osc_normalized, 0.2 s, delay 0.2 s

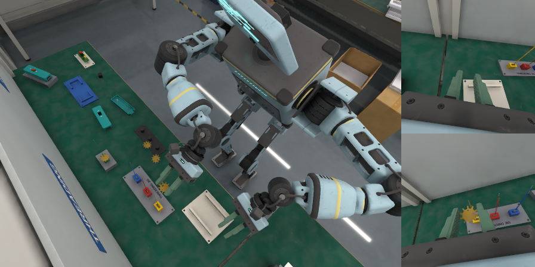R 656 97 981, 82 1 -57, -1 -100 -3, 35. L 585 310 922, 80 -16 -57, -20 -98 0, 24. Base. Camera 768 334 1702, -38 -37 -85, -75 66 6

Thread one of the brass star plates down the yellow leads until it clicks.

[0.091, 0.013, 0.003, -0.012, -0.006, -0.001, 0.54, 0.000, 0.000, 0.000, 0.000, 0.000, 0.000, 0.57, 0.000, 0.000, 0.000]
